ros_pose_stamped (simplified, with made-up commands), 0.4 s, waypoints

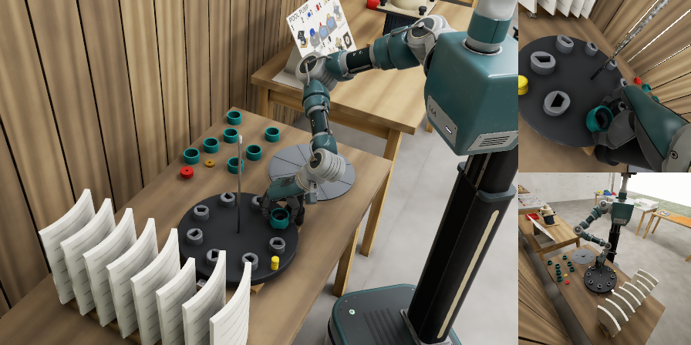R 426 -106 773, -1 -2 -100, 89 -45 0, 44, tips 15 15 124, 24 75 125, 6 73 125, -10 43 56, -22 41 51. Base. Camera 754 883 1801, -20 -74 -64, -97 22 4
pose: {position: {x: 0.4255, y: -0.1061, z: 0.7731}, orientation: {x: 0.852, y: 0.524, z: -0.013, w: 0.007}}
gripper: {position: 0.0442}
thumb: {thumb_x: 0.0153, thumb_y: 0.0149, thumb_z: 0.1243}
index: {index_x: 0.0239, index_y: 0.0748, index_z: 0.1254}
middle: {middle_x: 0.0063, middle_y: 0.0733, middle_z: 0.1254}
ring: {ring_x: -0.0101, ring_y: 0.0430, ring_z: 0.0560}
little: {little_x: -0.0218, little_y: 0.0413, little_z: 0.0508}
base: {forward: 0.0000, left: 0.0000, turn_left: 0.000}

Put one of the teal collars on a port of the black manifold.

pose: {position: {x: 0.4255, y: -0.1061, z: 0.7631}, orientation: {x: 0.852, y: 0.524, z: -0.012, w: 0.007}}
gripper: {position: 0.0297}
thumb: {thumb_x: 0.0161, thumb_y: 0.0328, thumb_z: 0.1215}
index: {index_x: 0.0228, index_y: 0.0656, index_z: 0.1236}
middle: {middle_x: 0.0062, middle_y: 0.0642, middle_z: 0.1231}
ring: {ring_x: -0.0102, ring_y: 0.0432, ring_z: 0.0558}
little: {little_x: -0.0214, little_y: 0.0414, little_z: 0.0508}
base: {forward: 0.0000, left: 0.0001, turn_left: 0.000}
